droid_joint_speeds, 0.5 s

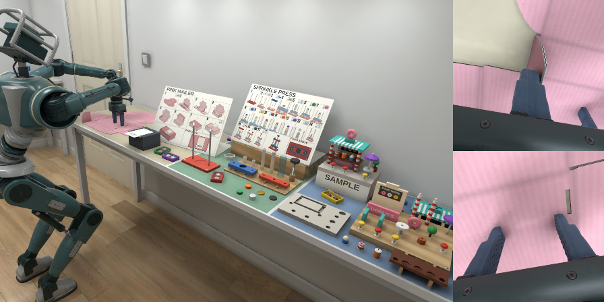R joints 101 2 -109 71 -73 76 -114, 494 40 15, 1 0 -100, 0 -100 0, 63. L joints 106 29 -111 70 -72 82 -143, 568 197 61, 1 0 -100, 0 -100 0, 0. Torso joints 257. Base. Camera -487 -1514 600, 74 55 -39, 62 -78 7

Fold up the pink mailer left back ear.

[0.00, 0.00, 0.00, 0.00, 0.00, 0.00, 0.00, 0.42, -0.10, -0.17, -0.07, -0.04, 0.00, -0.16, 0.11, 1.00, -0.002, 0.000, 0.000, 0.000]
